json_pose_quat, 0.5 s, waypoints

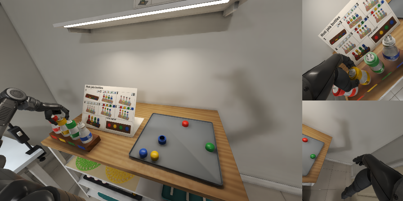R 446 -159 408, 0 0 -100, 100 0 0, 96, tips 15 -12 123, 21 106 124, 4 106 125, -13 107 122, -28 104 102. L 154 799 143, 0 0 -100, -99 -16 0, 37, tips 15 -20 124, 23 -72 125, 6 -72 124, -10 -43 56, -22 -42 51. Base. Camera 120 59 513, 65 58 -48, 63 -77 -7
{"right": {"position": [0.446, -0.159, 0.408], "rotation": [0.001, 0.708, 0.706, 0.001], "gripper": 0.096, "thumb": [0.015, -0.012, 0.123], "index": [0.021, 0.106, 0.124], "middle": [0.004, 0.106, 0.125], "ring": [-0.013, 0.107, 0.122], "little": [-0.028, 0.104, 0.102]}, "left": {"position": [0.154, 0.799, 0.143], "rotation": [0.003, -0.762, 0.647, 0.000], "gripper": 0.037, "thumb": [0.015, -0.020, 0.124], "index": [0.023, -0.072, 0.125], "middle": [0.006, -0.072, 0.124], "ring": [-0.010, -0.043, 0.056], "little": [-0.022, -0.042, 0.051]}, "base": [0.000, 0.000, 0.000]}

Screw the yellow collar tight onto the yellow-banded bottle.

{"right": {"position": [0.446, -0.157, 0.408]}, "left": {"position": [0.154, 0.800, 0.146], "rotation": [0.000, -0.908, 0.419, 0.000], "gripper": 0.022, "thumb": [0.018, -0.053, 0.113], "index": [0.021, -0.055, 0.120], "middle": [0.006, -0.056, 0.119]}}
